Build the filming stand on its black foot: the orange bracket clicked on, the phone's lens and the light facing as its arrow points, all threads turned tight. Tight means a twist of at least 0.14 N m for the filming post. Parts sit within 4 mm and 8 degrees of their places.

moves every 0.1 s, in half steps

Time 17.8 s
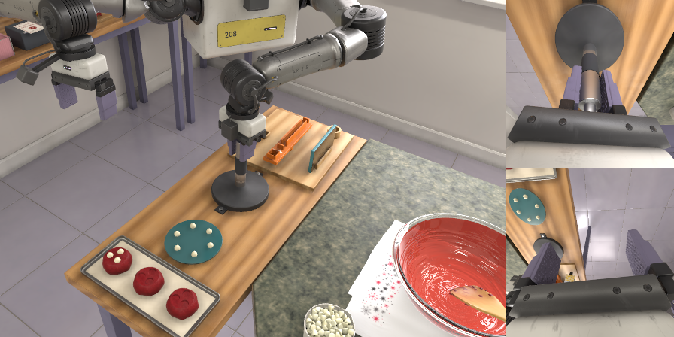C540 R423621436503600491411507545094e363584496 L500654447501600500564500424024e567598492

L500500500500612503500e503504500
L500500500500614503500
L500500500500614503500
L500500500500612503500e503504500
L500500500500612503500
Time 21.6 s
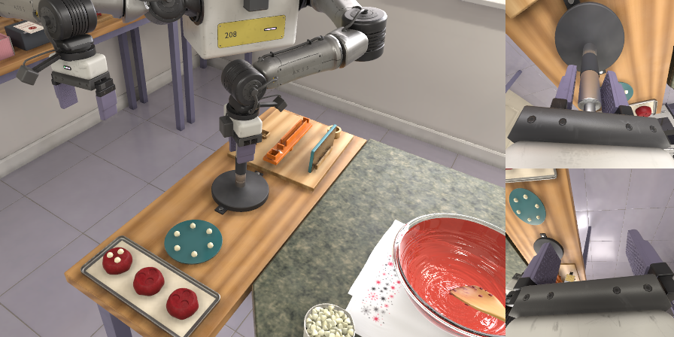C540 R423621436503600491411507545094e363584496 L500654447500600500549500413036e567599492

L500500500501386501500e500492500
L500502500501386499500
L500500500501388499500
L500500500500388500500e501492501
L501500499500388500500
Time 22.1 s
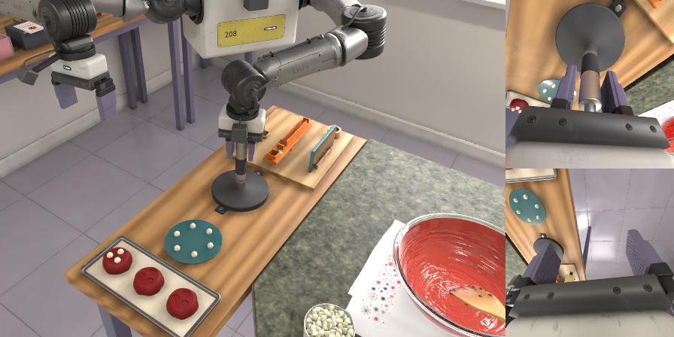C540 R423621436503600491411507545094e363584496 L499654447500600500600500497036e567597492

L500500500500388500500
L500500500500386500500e501492501
L500500500500386500500
L500498500500388500500e497488500
L500500500501388501500
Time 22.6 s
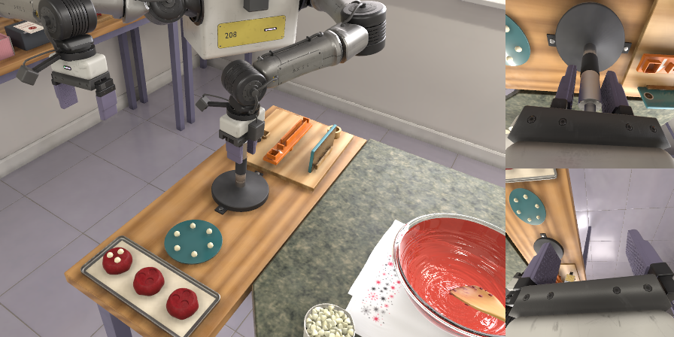C540 R423621436503600491411507545094e363585496 L500654447500600500554500584036e566595492

L500500500501386501500
L500500500500410500500e497488500
L500500500500456500500
hold
hold
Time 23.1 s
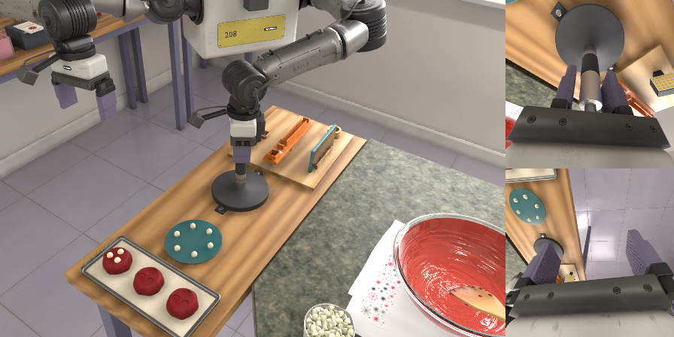C540 R423621436503600491411507545094e363584496 L500655447499600500496500600036e566593492

hold
L500498500500500500464
hold
L500500500
hold
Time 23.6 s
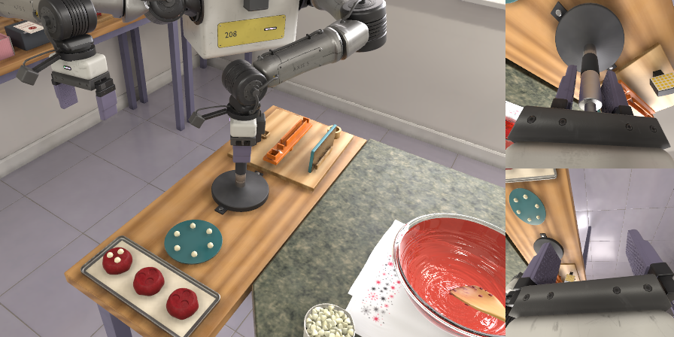C540 R423621436503600491411507545094e363584496 L500654447499600500496500600031e566593492

hold
hold
hold
hold
L500500500500524500500
L500500500500568500500
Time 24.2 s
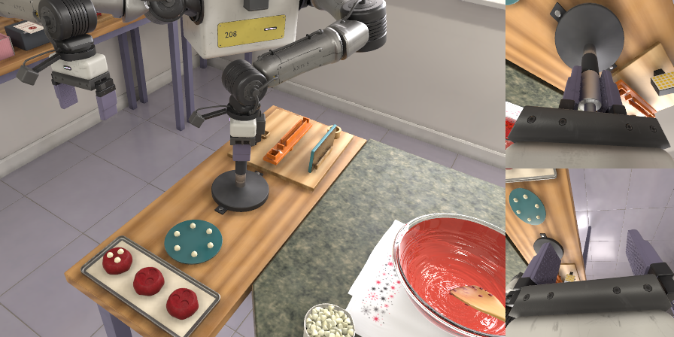C540 R423621436503600491411507545094e363584496 L500654447499600500502500600024e566594492

L500500500500600500500
L500500500500612500500e500506500
L500500500499614499500
L500500500497612500500
L500500500499612501500e503506500
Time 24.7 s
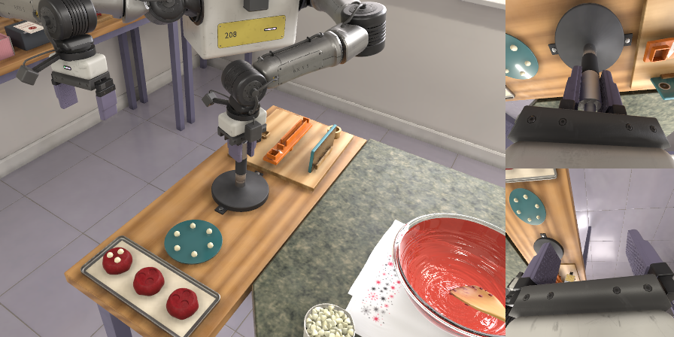C540 R423621436503600491411507545094e363584496 L500654447500600501584500554024e567596492

L500500500499614501500
L500500500499614501500
L500500500499612501500e504502501
L500500500499612501500
L500500500499614501500
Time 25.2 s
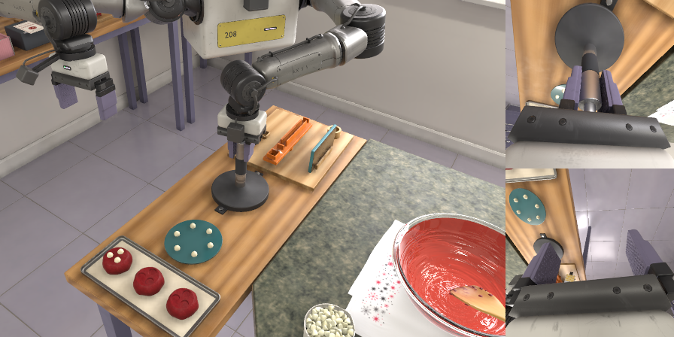C540 R423621436503600491411507545094e363584496 L500654447501600501590499456024e566597492

L500500500500614503500
L500500500500612503500e503506500
L500500500500612503500
L500500500500614503500e503500500
L500500500500614503500
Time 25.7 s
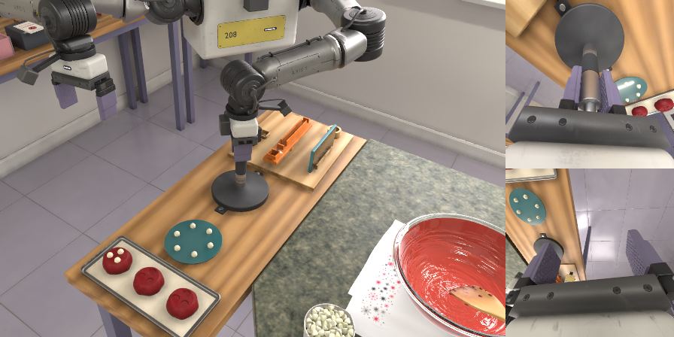C540 R423621436503600491411507545094e363584496 L499655447501600500508500400024e567599492

L500500500500612503500
L500500500500612503500
L500500500503614503500e500504500
L500500500503614503500
L500500500501612501500
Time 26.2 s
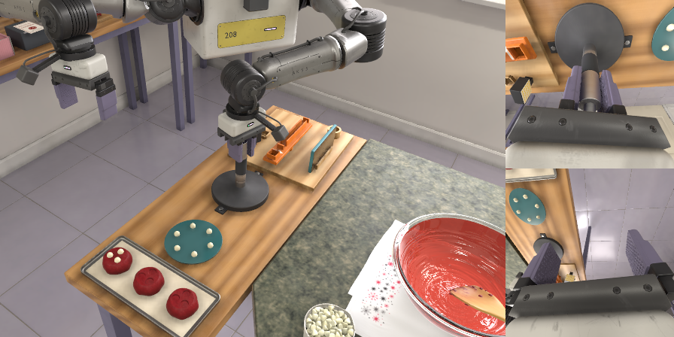C540 R423621436503600491411507545094e363584496 L499655447501600499419500442024e567600492

L500500500501612501500e501504501
L500500500501614501500
L500500500501614501500
L500500500501614501500e499502499
L500500500503588500500
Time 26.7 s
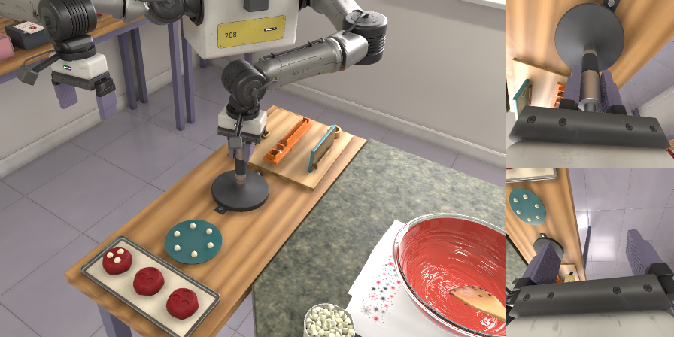C540 R423621436503600491411507545094e363585496 L500655447500600499408500540024e568601492

L500500500503544500500
hold
hold
L500500500503500500512
hold
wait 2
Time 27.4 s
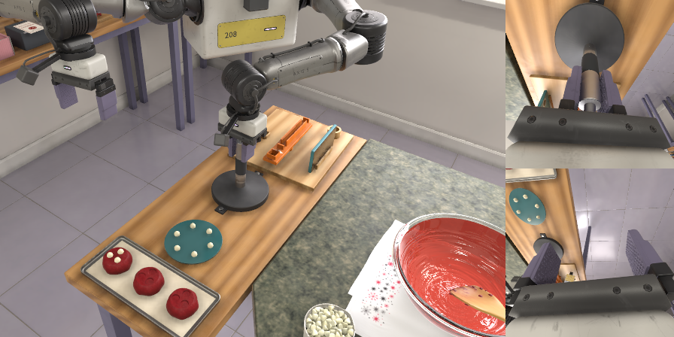C540 R423621436503600491411507545094e363584496 L500655447500600499418500557027e567601492

hold
hold
L500500500500492500500
L500500500500454500500
L500500500500414500500
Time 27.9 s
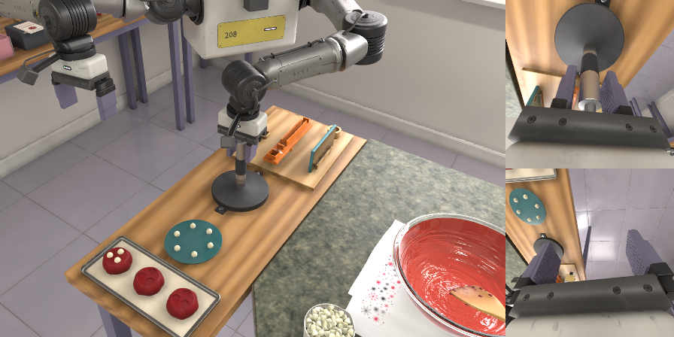C540 R423621436503600491411507545094e363584496 L499655447500600500407500537036e567601492

L500500500500392500500e501496499
L500500500500388500500
L500498500501386499500e499492501
L500500500501386499500
L500500500500388500500
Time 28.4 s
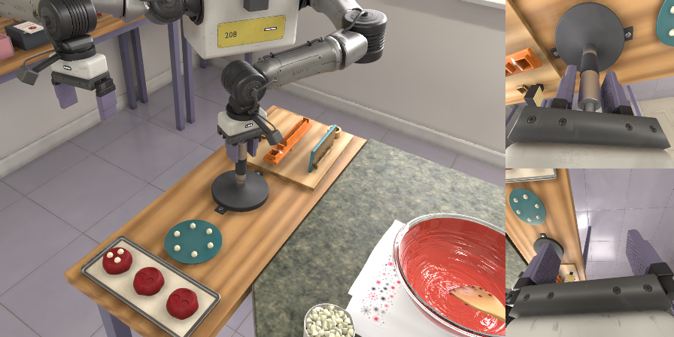C540 R423621436503600491411507545094e363584496 L499655447500600500420500440036e567600492

L500500500500388500500e501492501
L500500500500386500500
L500500500500386500500
L500500500500388500500
L500500500501388501500e500496500
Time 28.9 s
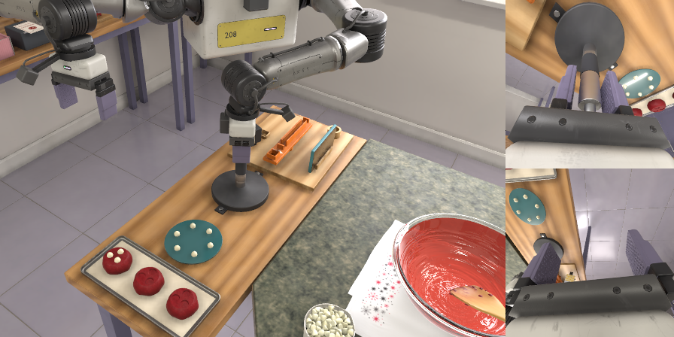C540 R423621436503600491411507545094e363584496 L499655447500600500510500400036e567600492

L500500500501386501500
L501498499501386499500
L500500500501388499500e497494500
L499500501500388500500
L500500500500386500500e501488501
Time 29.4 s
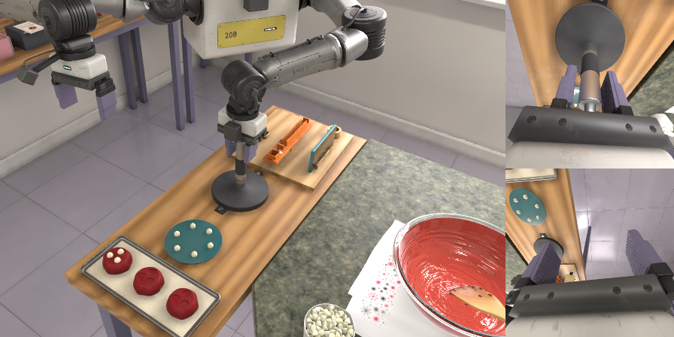C540 R423621436503600491411507545094e363585496 L499655447500600500590500457036e567598492

L501500499500386500500
L500500500500388500500
L500500500501388501500e500494500
L500500500501388501500
L500500500501386499500
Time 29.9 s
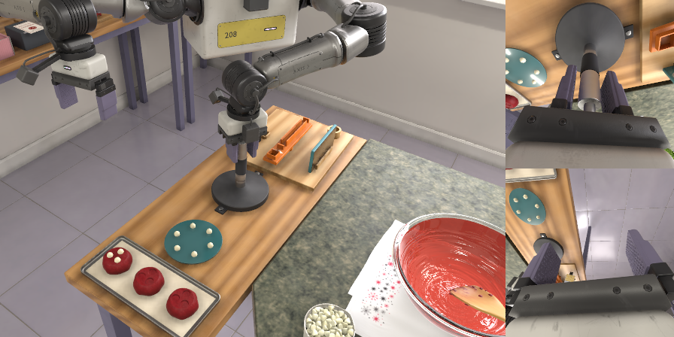C540 R423621436503600491411507545094e363584496 L500655447500600500583500556036e567596492

L500500500501386499500e497494500
L500500500500388500500
L500500500500388500500e497486500
L500500500500394500500
L500500500500432500500
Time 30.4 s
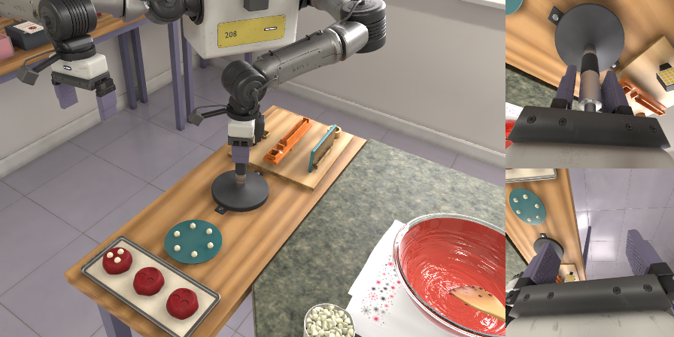C540 R423621436503600491411507545094e363584496 L499655447500600500500500600036e566594492

L500500500
hold
L500498500500500500500
hold
L500500500
L500500500500500500464
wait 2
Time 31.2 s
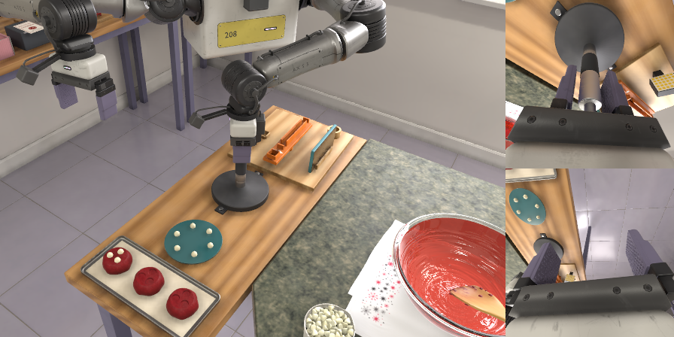C540 R423621436503600491411507545094e363584496 L500655447500600500496500600036e566594492

hold
hold
hold
L500500500500508500500
L500500500500544500500
